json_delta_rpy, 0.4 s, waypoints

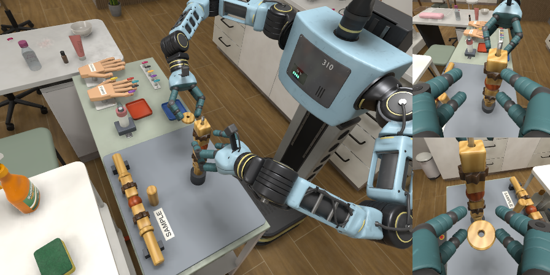R 480 -108 255, 16 79 -59, 98 -20 1, 37, tips 19 -26 131, 19 27 131, -19 28 132, -19 -28 131. L 507 59 309, 12 -88 -47, -99 -13 0, 50, tips 19 33 131, 19 -33 131, -19 -29 130, -19 29 130. Base. Camera 732 381 825, -35 -52 -78, -87 48 7

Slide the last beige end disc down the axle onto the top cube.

{"right": {"position": {"x": -7.5, "y": 40.7, "z": 100.2}, "rotation": {"roll": 0.4, "pitch": 0.2, "yaw": -1.1}, "thumb": {"thumb_x": 0.0, "thumb_y": -0.2, "thumb_z": 0.0}, "index": {"index_x": 0.0, "index_y": 0.1, "index_z": 0.3}, "middle": {"middle_x": 0.0, "middle_y": -5.1, "middle_z": -2.1}, "ring": {"ring_x": 0.0, "ring_y": 4.9, "ring_z": -0.9}}, "left": {"position": {"x": 57.7, "y": 12.9, "z": -41.6}, "rotation": {"roll": 2.5, "pitch": 0.1, "yaw": 19.7}, "grip": 0.31, "thumb": {"thumb_x": 0.0, "thumb_y": -8.1, "thumb_z": -1.0}, "index": {"index_x": 0.0, "index_y": 12.0, "index_z": -2.0}, "middle": {"middle_x": 0.0, "middle_y": 9.2, "middle_z": -1.5}, "ring": {"ring_x": 0.0, "ring_y": -9.3, "ring_z": -1.5}}, "base": {"forward": -0.1, "left": -0.1, "turn_left": 0.0}}
